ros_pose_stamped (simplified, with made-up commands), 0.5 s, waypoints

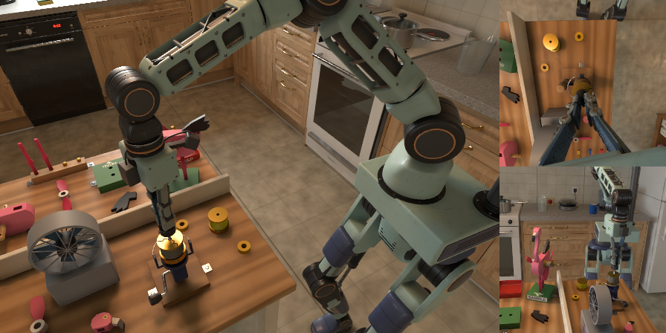R 587 -97 240, 0 1 -100, -35 94 1, 10. Base. Camera 592 390 761, -28 -71 -65, -93 38 -1
pose: {position: {x: 0.5868, y: -0.0971, z: 0.2396}, orientation: {x: -0.177, y: 0.984, z: 0.005, w: 0.002}}
gripper: {position: 0.0099}
base: {forward: 0.0000, left: 0.0000, turn_left: 0.000}

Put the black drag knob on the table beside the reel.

pose: {position: {x: 0.5465, y: -0.0751, z: 0.2611}, orientation: {x: -0.089, y: 0.996, z: 0.005, w: 0.000}}
gripper: {position: 0.0000}
